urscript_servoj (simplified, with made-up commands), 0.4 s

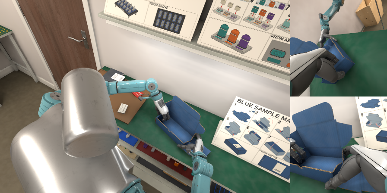R joints 22 36 -28 101 57 -37 43, 525 -135 850, 6 78 -62, 100 -8 1, 96, tips 15 -6 124, 21 113 118, 5 111 124. L joints 64 23 -59 74 84 -69 -60, 537 61 857, 10 -3 -99, 8 100 -2, 14, tips 16 -34 123, 21 -63 125, 4 -63 124. Torso joints 293. Base. Camera 17 -292 1741, 48 46 -75, 72 -69 3
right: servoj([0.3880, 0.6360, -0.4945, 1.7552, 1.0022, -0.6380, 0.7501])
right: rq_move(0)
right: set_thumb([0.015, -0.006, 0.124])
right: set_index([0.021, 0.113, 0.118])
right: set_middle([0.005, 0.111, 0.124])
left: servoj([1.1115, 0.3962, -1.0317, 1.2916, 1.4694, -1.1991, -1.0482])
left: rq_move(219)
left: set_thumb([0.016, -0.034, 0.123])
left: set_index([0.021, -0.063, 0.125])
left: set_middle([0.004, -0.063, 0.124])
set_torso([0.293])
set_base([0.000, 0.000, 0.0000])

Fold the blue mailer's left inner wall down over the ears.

right: servoj([0.3946, 0.6366, -0.4960, 1.7526, 1.0070, -0.6477, 0.7517])
right: rq_move(21)
right: set_thumb([0.015, 0.011, 0.126])
right: set_index([0.022, 0.108, 0.120])
right: set_middle([0.004, 0.098, 0.126])
left: servoj([1.1667, 0.3527, -1.1183, 1.2925, 1.3366, -1.2468, -0.9134])
left: rq_move(254)
left: set_thumb([0.017, -0.054, 0.116])
left: set_index([0.021, -0.051, 0.121])
left: set_middle([0.005, -0.060, 0.124])
set_base([0.000, 0.000, -0.0004])
